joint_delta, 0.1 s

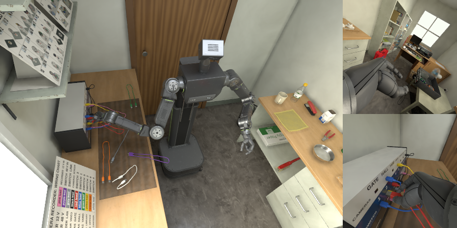R joints 40 20 93 102 -69 -65 82, 54 -724 197, -2 -64 -77, -100 3 0, 2, tips 14 30 105, 14 50 105, 6 38 53, -9 36 47, -18 35 43. L joints -1 47 -21 128 3 -43 125, 502 181 202, 56 -74 -37, -76 -64 11, 13, tips 13 -21 104, 13 -57 105, 5 -36 63, -8 -34 55, -18 -33 50. Torso joints 809. Base. Camera 970 -521 1282, -61 23 -76, 26 96 8

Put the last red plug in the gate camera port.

R506533500453492499527499t503524489i504478489r500499500l500500501 L500500500500500500500501i500500500m500499499r500500500l500500499 B500500500
